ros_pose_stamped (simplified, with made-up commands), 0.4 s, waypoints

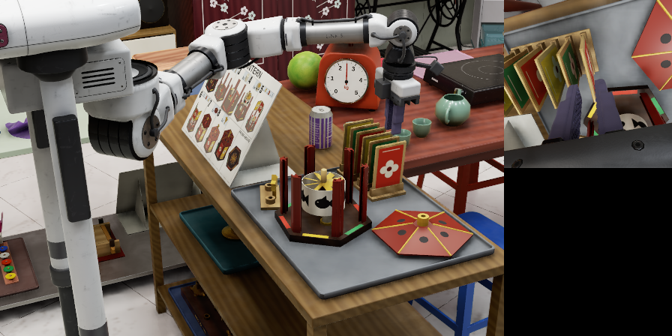R 847 80 184, 0 6 -100, 0 -100 -6, 16. Base. Camera -50 -1342 894, 33 84 -44, 93 -38 -2
pose: {position: {x: 0.8473, y: 0.0802, z: 0.1843}, orientation: {x: -0.999, y: 0.002, z: 0.000, w: 0.032}}
gripper: {position: 0.0164}
base: {forward: 0.0000, left: 0.0000, turn_left: 0.000}

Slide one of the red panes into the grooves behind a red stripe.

pose: {position: {x: 0.8469, y: 0.0826, z: 0.1282}, orientation: {x: -0.999, y: -0.003, z: -0.002, w: 0.036}}
base: {forward: 0.0001, left: 0.0000, turn_left: 0.000}
